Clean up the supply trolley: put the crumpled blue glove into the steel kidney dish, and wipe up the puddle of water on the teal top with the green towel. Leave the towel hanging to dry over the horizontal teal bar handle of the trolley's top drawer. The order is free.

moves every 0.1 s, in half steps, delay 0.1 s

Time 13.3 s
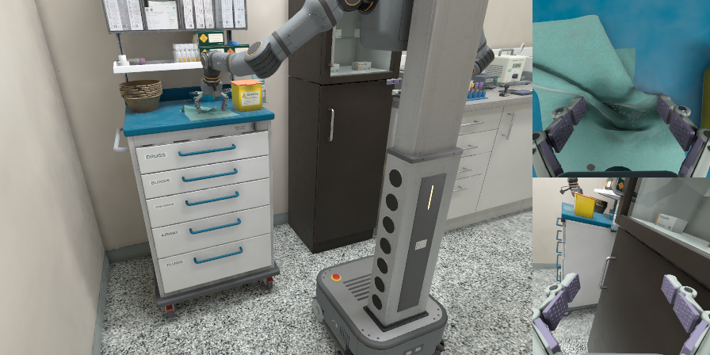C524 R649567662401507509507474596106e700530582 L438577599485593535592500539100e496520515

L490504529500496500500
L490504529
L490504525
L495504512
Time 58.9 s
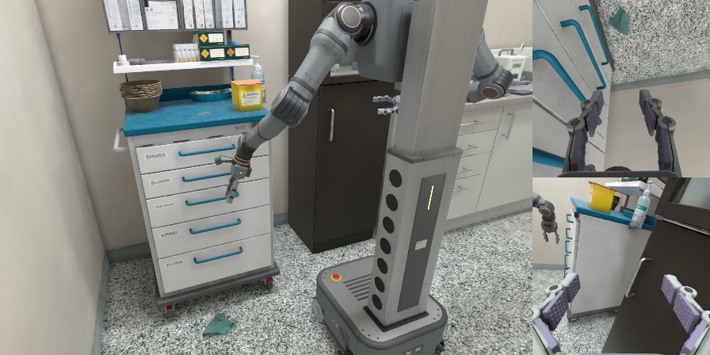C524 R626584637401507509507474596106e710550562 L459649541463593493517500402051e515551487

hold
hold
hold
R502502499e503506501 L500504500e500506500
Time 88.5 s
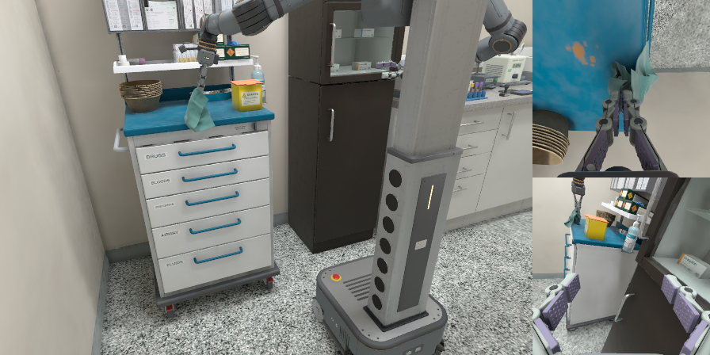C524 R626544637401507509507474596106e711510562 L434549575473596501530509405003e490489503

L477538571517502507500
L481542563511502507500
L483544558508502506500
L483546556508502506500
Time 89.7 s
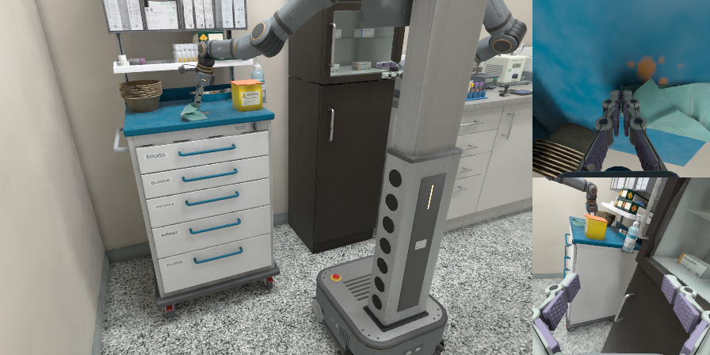C524 R626544638401507509507474596106e711510562 L424569601467593516526525407003e500506535

hold
hold
hold
hold
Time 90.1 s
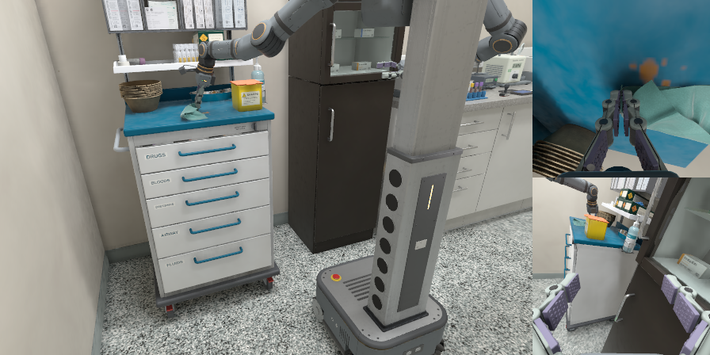C524 R626544637401507509507474596106e711510562 L424569602467593516526526407003e501506536

hold
L504496499
hold
hold
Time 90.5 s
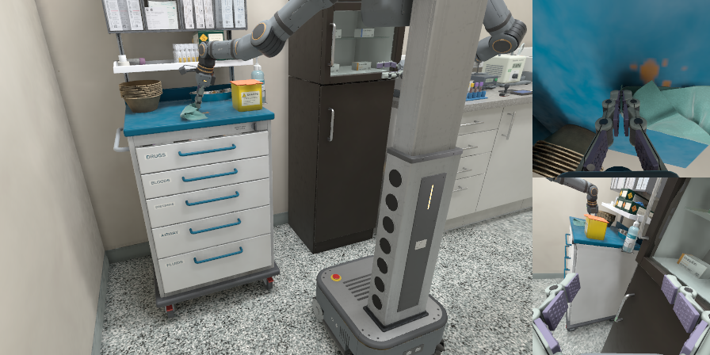C524 R626544637401507509507474596106e711510562 L424569602467593516526526407003e501506536

hold
hold
L503496497502500499537
L503492497502498499540
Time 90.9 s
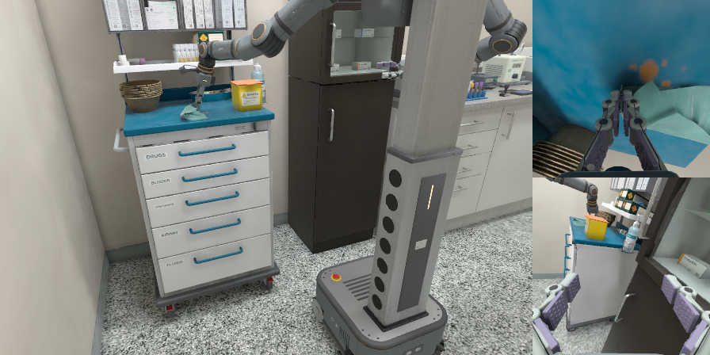C524 R626544637401507509507474596106e711510562 L424569602467593516526526407003e501506536

L506478494504494499540
L510462491506486498540
L513446483510476497540
L517442475513466494500
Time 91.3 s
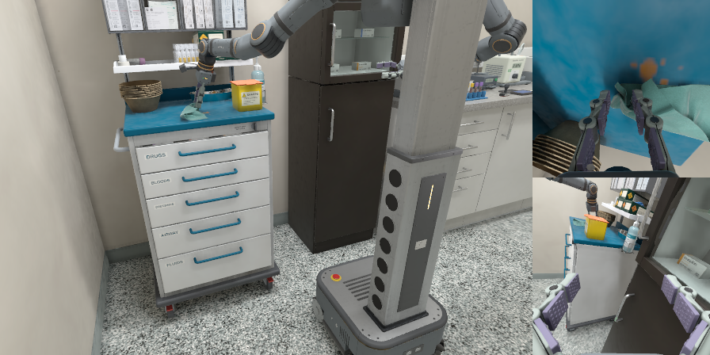C524 R626544637401507509507474596106e711510562 L425567601467593517529527408031e500506533

L519452469513460489500
L518468465515456487500
L517478463515454487500
L517484463517454486497
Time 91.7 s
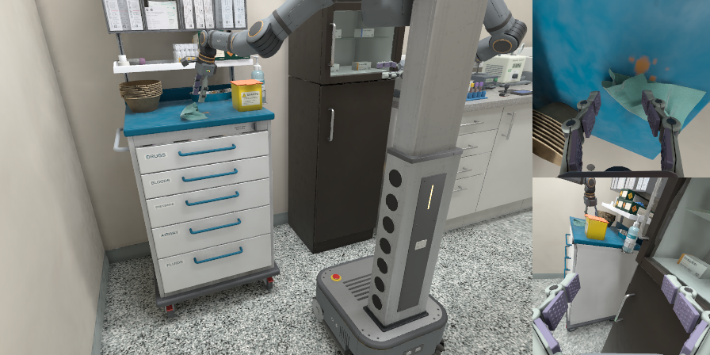C524 R626544637401507509507474596106e711510562 L427559597468593517551532420058e498505525

L517486463517454486500
L517486461517454486495
L517486461517454486500
L517486461517454486500
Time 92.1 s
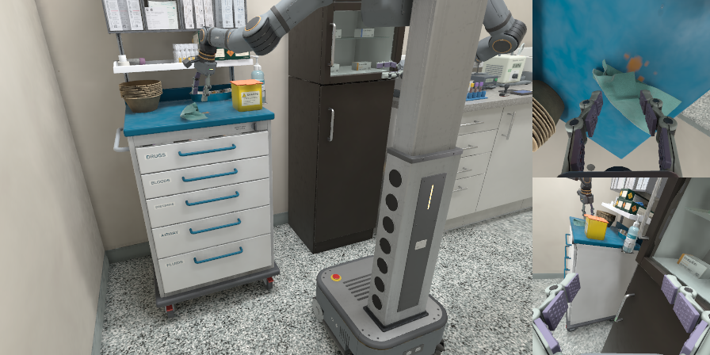C524 R626544637401507509507474596106e711510562 L430557591470594517571534439053e496503517

L517486463517454486500
L517486463517454486500
L517486463517454486500
L515486463515456487497
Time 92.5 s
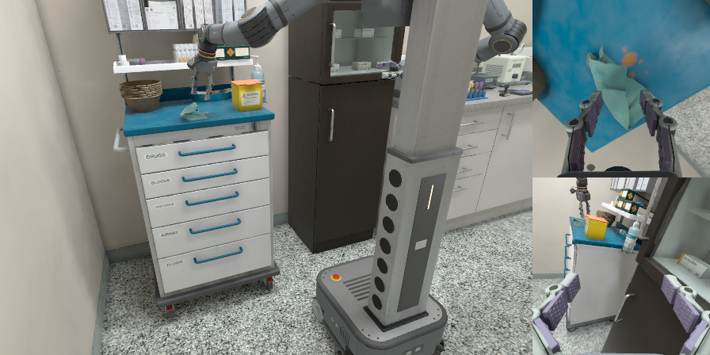C524 R626544637401507509507474596106e711510562 L432555585472594518586533462053e493497508

L514488470513462487500
L512490477510472491500
L510492486506482494500
hold
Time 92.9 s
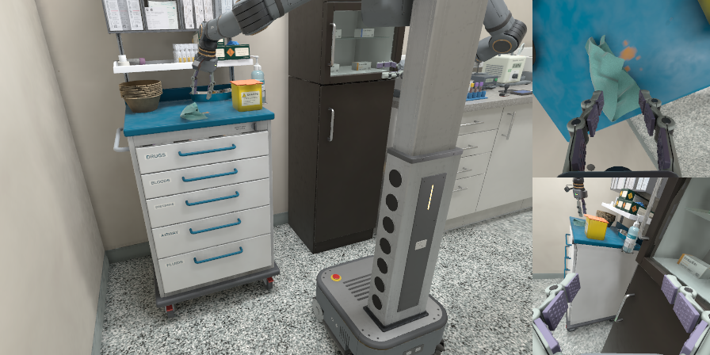C524 R626544637401507509507474596106e711510562 L434553581474594520594530483050e490489501

hold
hold
hold
hold
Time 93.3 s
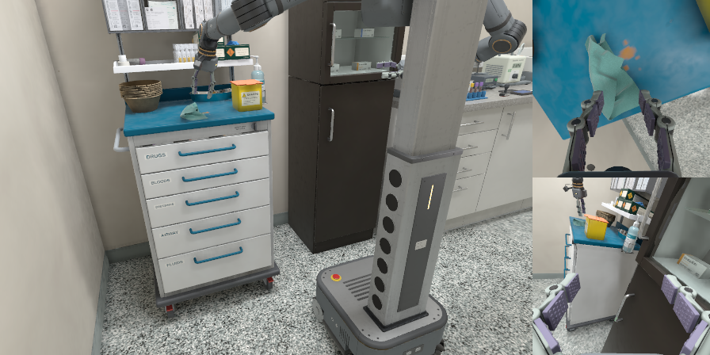C524 R626544637401507509507474596106e711510562 L434553580474595520595529486050e490487499

hold
hold
L501498497
hold
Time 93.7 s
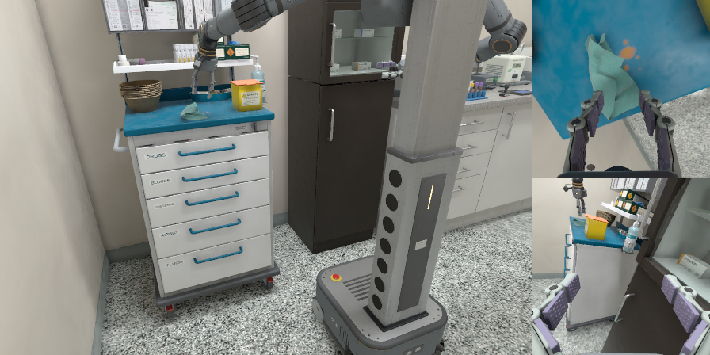C524 R626544637401507509507474596106e711510562 L434553580474595520595529485050e490487499

L501500496502494499500
L503502495504486499500
L504508492507474496500
L503512491511464494500
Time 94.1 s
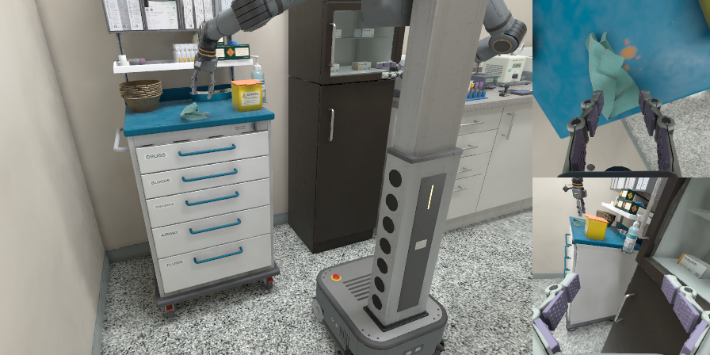C524 R626544637401507509507474596106e711510562 L434554580474594520595529490050e490487499

L503516491513456494500
L503516491513452494497
L503516491513450494500
L503516489513450494500
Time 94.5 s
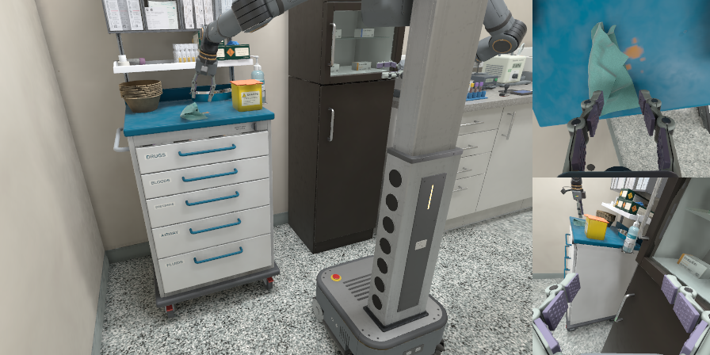C524 R626544637401507509507474596106e711510562 L434556579472594519596525514050e490487499

L503518489513450494500
L505518488513450494500
L505518490515452493500
L503516491515452493500
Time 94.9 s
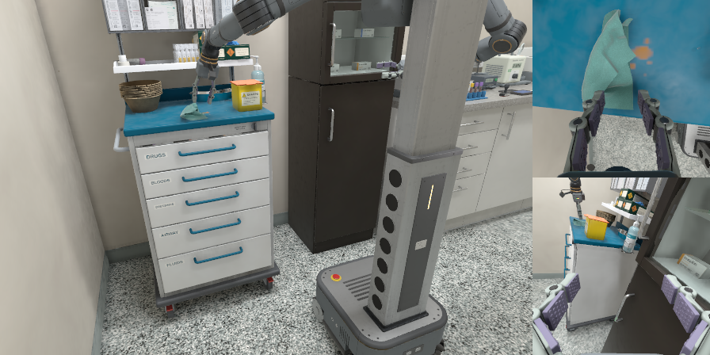C524 R626544637401507509507474596106e711510562 L434560577471594518589520542047e491489498

L503516491515452493500
L503518489512450492497
L503518489512450492500
L503518489512450492500
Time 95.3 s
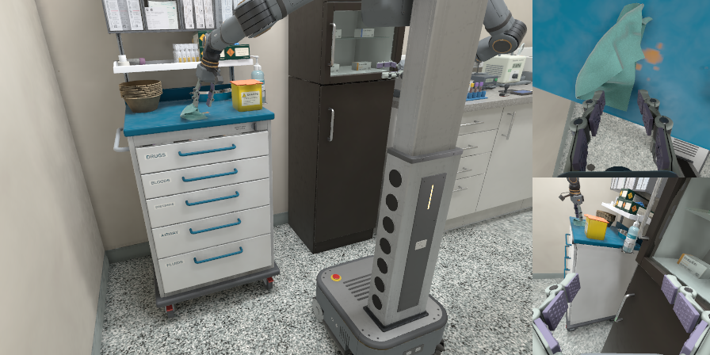C524 R626544637401507509507474596106e711510562 L435563576470594517575512565044e492490498

L503518489513450494500
L503518489513452494500
L503520491511456494500
L502522493509464495500
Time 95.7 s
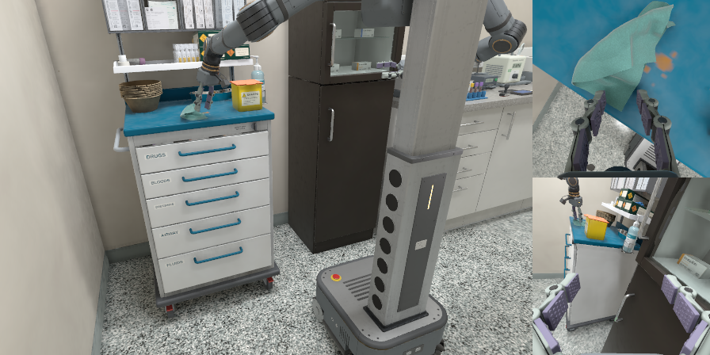C524 R626544637401507509507474596106e711510562 L435566575469594515554504584044e493493498

L501524496508476498500
L499528498504486499500
L497528499
L498528501
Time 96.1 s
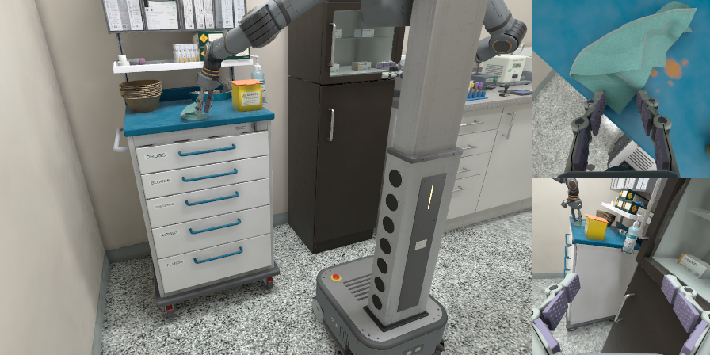C524 R626544637401507509507474596106e711510562 L435571574469594514543500590044e495497499

hold
hold
L501506497
hold
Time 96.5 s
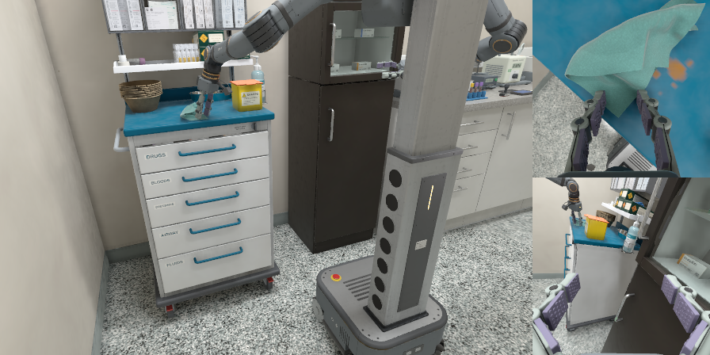C524 R626544637401507509507474596106e711510562 L434573574469594514542501591044e497500501

hold
L501504497
L501504497502500499490
L499504496
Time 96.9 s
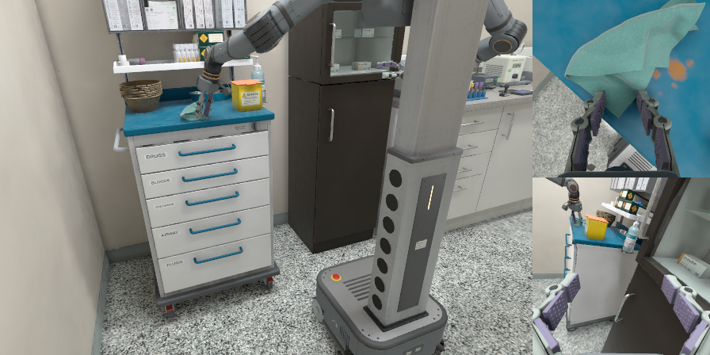C524 R626544637401507509507474596106e711510562 L434573574468594514542501591044e497501502

L496504495502500499480
L499502496
L504504499501500497490
L502504499501500497490
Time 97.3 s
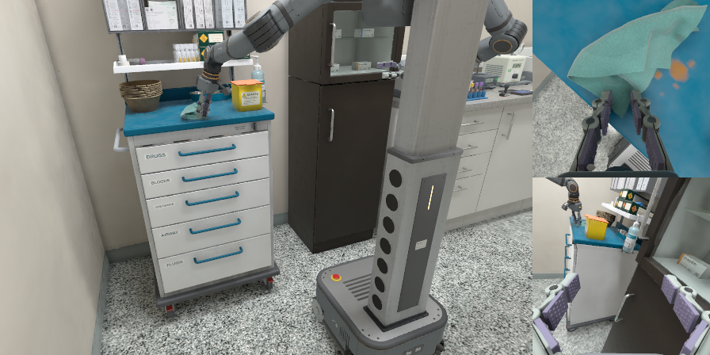C524 R626544637401507509507474596106e711510562 L434573574468594514542501591025e497500501

L500504500501500497490
L502506499502500499490
L504506501502500499490
L504506501502500499493
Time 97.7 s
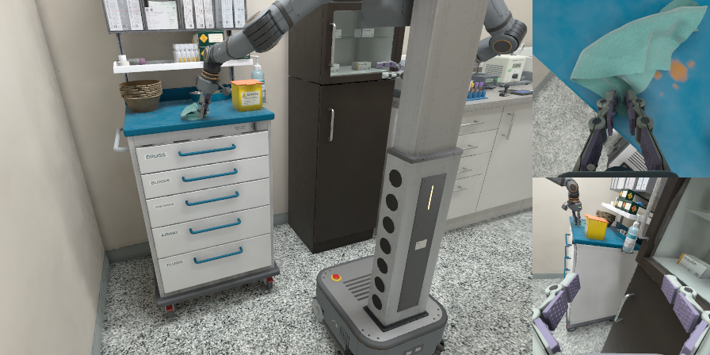C524 R626544637401507509507474596106e711510562 L434573574468594514542501591015e497500501

L504506499501500497492
L502506499501500497495
hold
L502504499500500500500
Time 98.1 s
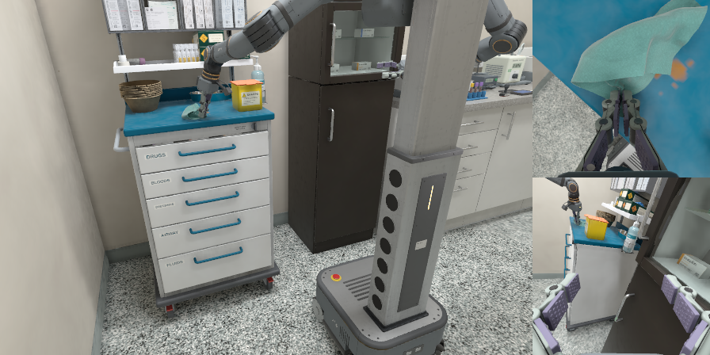C524 R626544637401507509507474596106e711510562 L434573574469594514542500591003e497500501

hold
hold
hold
hold
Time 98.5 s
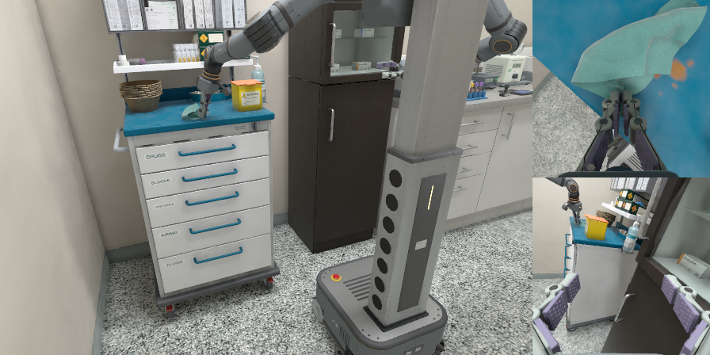C524 R626544637401507509507474596106e711510562 L434573574468594514542501591003e497501501

L501492497499506496500
L501476497494510496500
L501454496489518491500
L503434495484524490500
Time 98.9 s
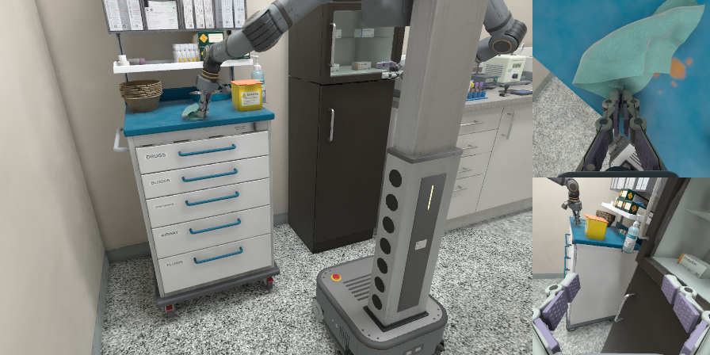C524 R626544637401507509507474596106e711510562 L434572574470595513545502589003e496500501

L502420493482530489500
L504414492481532487500
L504412492481532487500
L502412493481532487500
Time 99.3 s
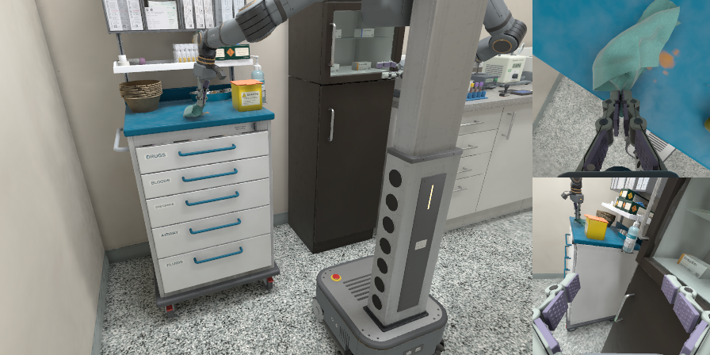C524 R626544637401507509507474596106e711510562 L434561574477597509557506582003e492493502

L504414492482532489500
L503414491484530490500
L505414490489530491500
L505412488491528490500
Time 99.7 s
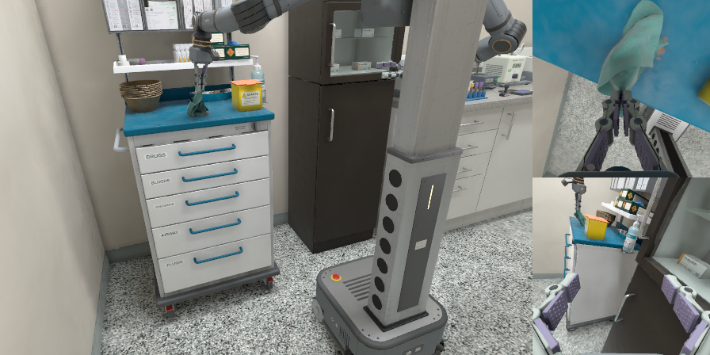C524 R626544637401507509507474596106e711510562 L434546573484599502572510568002e489488504

L506412487493528492500
L506412487493528492500
L506414487493528492500
L505416490493528492500
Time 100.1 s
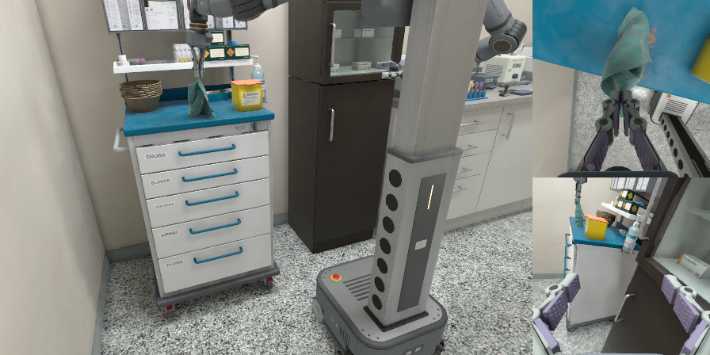C524 R626544637401507509507474596106e711510562 L434533571489599500582509556002e486480503

L505422490494524494500
L505434490494520496500
L506454492497514497500
hold
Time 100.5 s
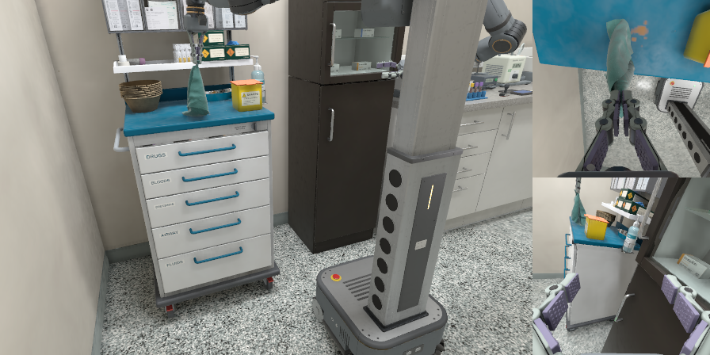C524 R626544637401507509507474596106e711510562 L435522570492600498589508545002e485476505

hold
hold
hold
L503498497
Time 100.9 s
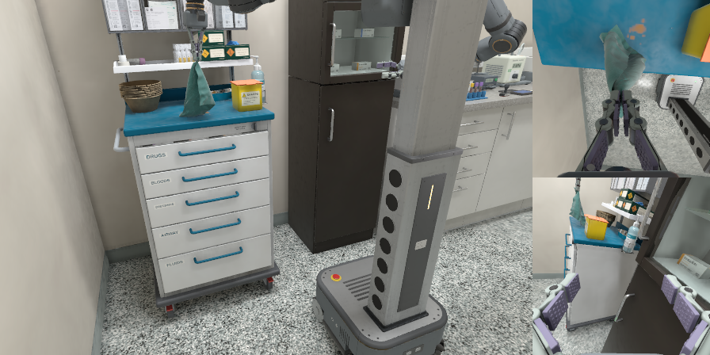C524 R626544637401507509507474596106e711510562 L435519570493600498590507542002e484475505

hold
hold
hold
hold
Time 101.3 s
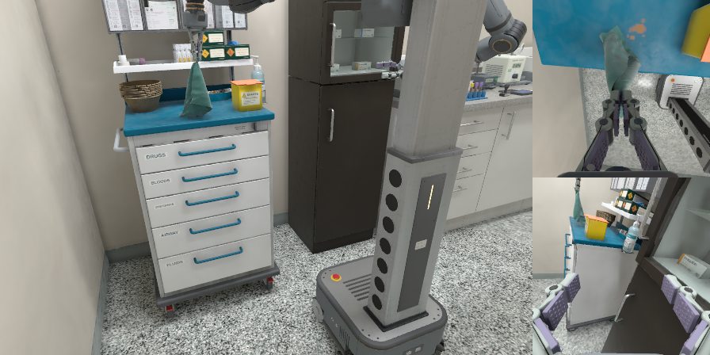C524 R626544637401507509507474596106e711510562 L435519570493600498590507542002e484475505

hold
hold
hold
hold
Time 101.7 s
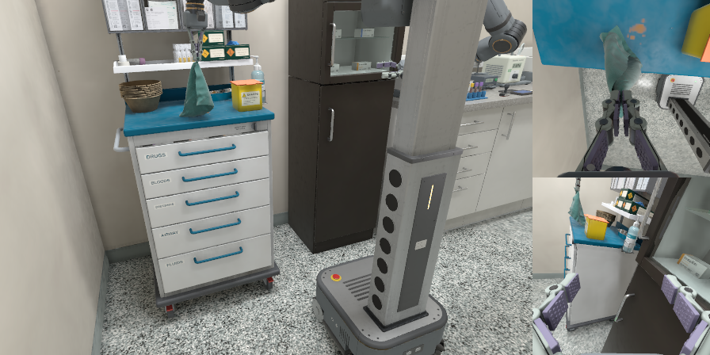C524 R626544637401507509507474596106e711510562 L435519570493600498590507542002e484475505

hold
hold
hold
hold
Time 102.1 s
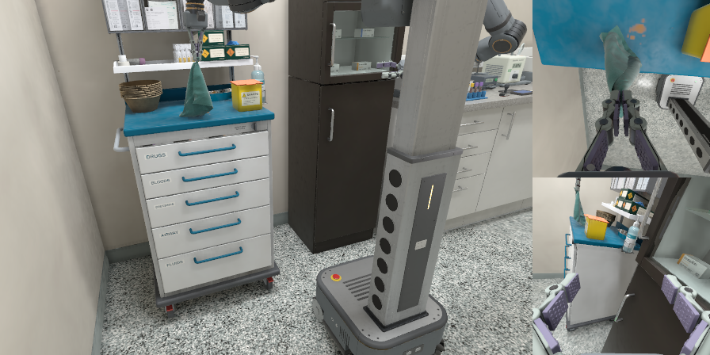C524 R626544637401507509507474596106e711510562 L435519570493600498590507542002e484475505

hold
hold
hold
hold
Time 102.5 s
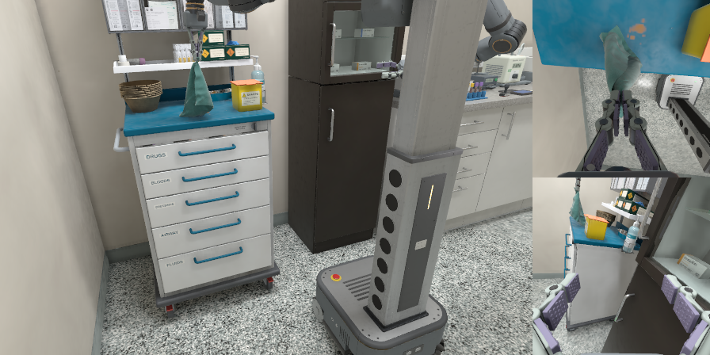C524 R626544637401507509507474596106e711510562 L435519570493600498590507542002e484475505

hold
hold
hold
hold
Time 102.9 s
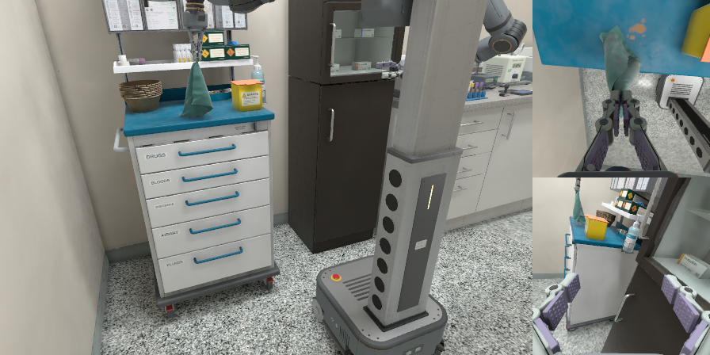C524 R626544637401507509507474596106e711510562 L435519570493600498590507542002e484475505

hold
hold
hold
hold
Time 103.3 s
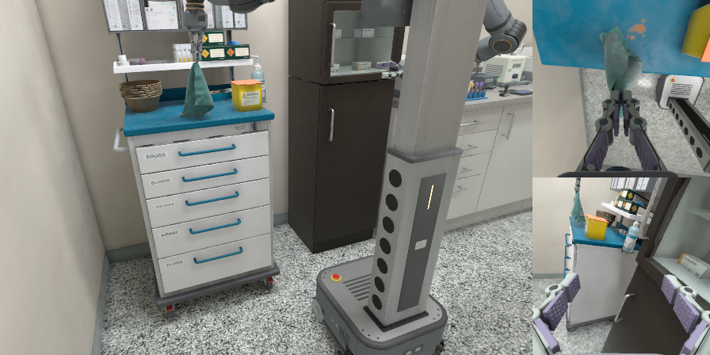C524 R626544637401507509507474596106e711510562 L435519570493600498590507542002e484475505

hold
hold
hold
hold
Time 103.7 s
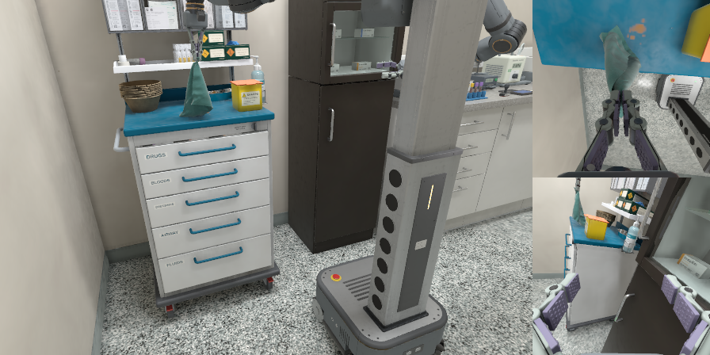C524 R626544637401507509507474596106e711510562 L435519570493600498590507542002e484475505

hold
hold
hold
hold
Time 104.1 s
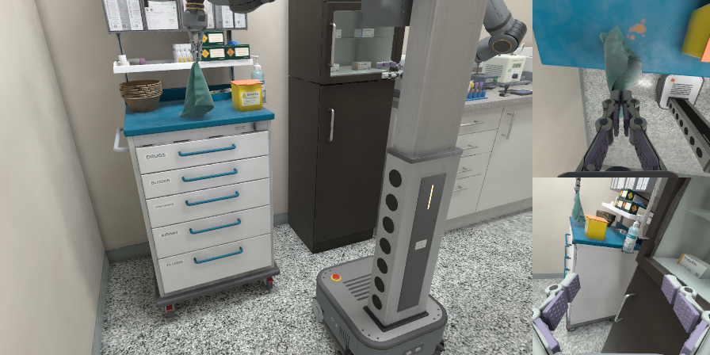C524 R626544637401507509507474596106e711510562 L435519570493600498590507542002e484475505

L504484492503504495500
L504468486505506488500
L506454479507508483500
L507448475508510479500
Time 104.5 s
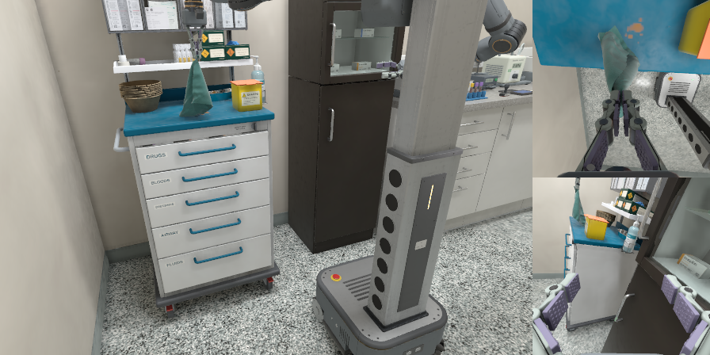C524 R626544637401507509507474596106e711510562 L435517569497600499591504541002e484474504

L509448470507510475500
L512454467506510473500
L515474462501508472500
L515494457498506473500
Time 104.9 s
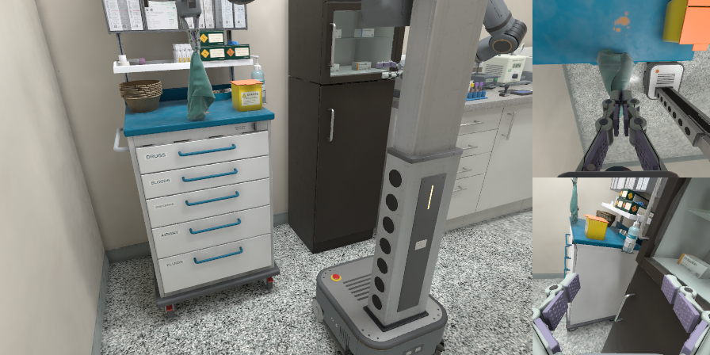C524 R626544637401507509507474596106e711510562 L436509565510599503593490536002e484469504

L517512455496502474500
L517522455494502477500
L516530459494500481500
L514534464494500487500
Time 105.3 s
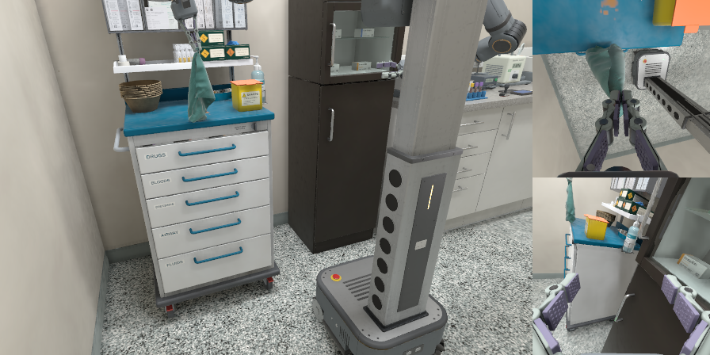C524 R626544637401507509507474596106e711510562 L438511558524597500591477534002e484469504

L512540471493500492500
L511540475494502494500
L512542477494502494500
L510538480
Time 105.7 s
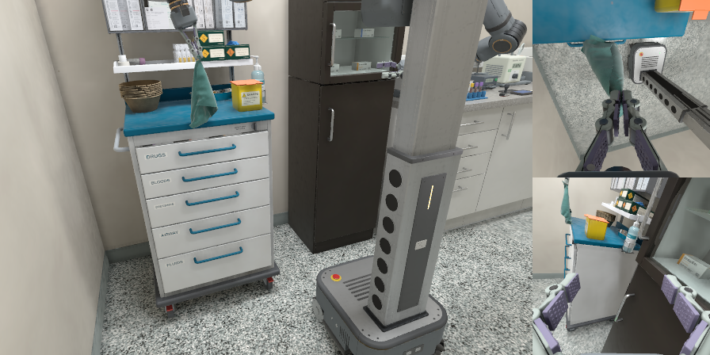C524 R626544637401507509507474596106e711510562 L439518554529596497590474535002e484469502

L508528485
L505514490497500499500
hold
hold
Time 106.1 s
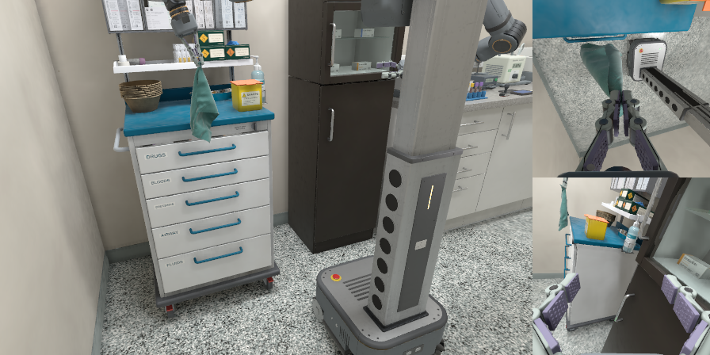C524 R626544637401507509507474596106e711510562 L440522552531595495590473535002e484469501

hold
hold
hold
hold
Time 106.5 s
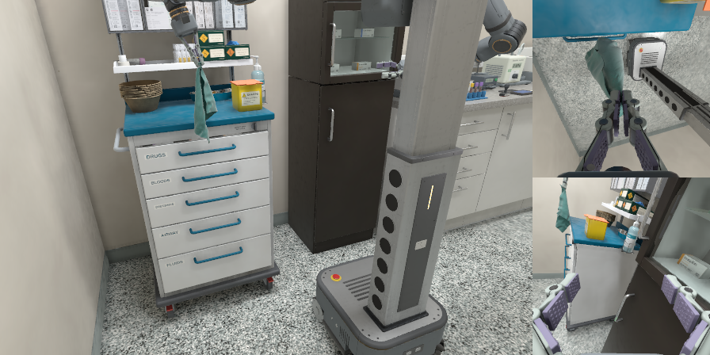C524 R626544637401507509507474596106e711510562 L440522552531595495590473535002e484470502

hold
hold
hold
hold
